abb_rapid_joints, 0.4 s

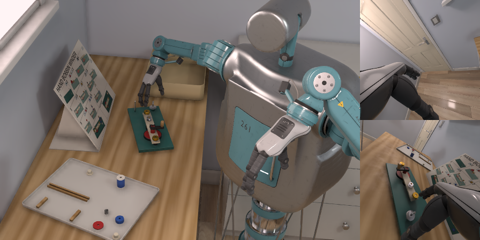R joints -49 40 74 51 100 -89 -95, -13 -673 78, -4 11 -99, 98 19 -2, 96, tips 16 -11 123, 24 103 125, 7 106 125. L joints 107 55 -51 116 84 -111 54, 426 267 504, 0 0 -100, -100 0 0, 96, tips 15 12 123, 21 -106 124, 4 -106 125. Torso joints 343. Base. Camera 1133 766 1188, -56 -62 -55, -76 65 5
T_ROB_R: MoveAbsJ [-49.0,40.3,73.9,50.6,99.9,-89.4,-95.2], vmax, fine, tool0;
T_ROB_R: g_MoveTo 96.0;
T_ROB_R: Set_thumb [15.7,-11.4,123.2];
T_ROB_R: Set_index [23.7,103.4,125.1];
T_ROB_R: Set_middle [6.7,105.7,125.3];
T_ROB_L: MoveAbsJ [106.6,55.5,-51.5,115.6,83.6,-110.9,54.0], vmax, fine, tool0;
T_ROB_L: g_MoveTo 96.0;
T_ROB_L: Set_thumb [15.2,12.0,123.1];
T_ROB_L: Set_index [21.2,-105.7,124.2];
T_ROB_L: Set_middle [4.1,-106.2,125.3];
Set_torso [342.9];
Set_base [0.0,0.0,0.0];

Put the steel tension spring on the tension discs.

T_ROB_R: MoveAbsJ [-50.3,38.9,72.9,55.5,101.3,-88.0,-92.5], vmax, fine, tool0;
T_ROB_R: g_MoveTo 95.8;
T_ROB_R: Set_thumb [15.5,-9.9,123.1];
T_ROB_R: Set_index [23.9,104.3,124.5];
T_ROB_R: Set_middle [6.8,104.2,125.2];
T_ROB_L: MoveAbsJ [106.6,55.5,-51.4,115.5,83.6,-110.9,54.0], vmax, fine, tool0;
